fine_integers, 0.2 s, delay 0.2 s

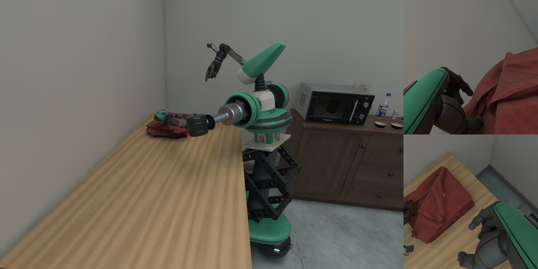R 462 36 1166, -22 64 -73, 76 -36 -54, 27, tips 15 18 124, 15 76 125, 6 43 74, -10 40 66, -21 39 59. L 613 336 882, 62 -15 -77, -75 14 -64, 26, tips 15 -19 124, 15 -75 126, 6 -44 74, -10 -41 66, -22 -40 59. Base. Camera -498 1199 1434, 59 -69 -42, -75 -66 4
46167,3597,116624,-21175,-11320,-1511,2716,1477,1772,12413,1517,7648,12541,640,4329,7396,-1014,4015,6563,-2126,3865,5943,61296,33648,88194,-16617,20236,-7611,2551,1464,-1875,12444,1527,-7497,12576,635,-4356,7449,-959,-4050,6627,-2174,-3956,5943,0,0,0

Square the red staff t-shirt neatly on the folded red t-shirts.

46169,3572,116629,-21172,-11321,-1519,2712,1486,1756,12414,1520,7654,12539,632,4329,7385,-970,4008,6525,-2094,3866,5939,63500,33152,87899,-17141,19572,-7320,2530,1477,-1850,12445,1513,-7423,12571,631,-4346,7379,-960,-4055,6558,-2163,-3956,5948,8,2,-5
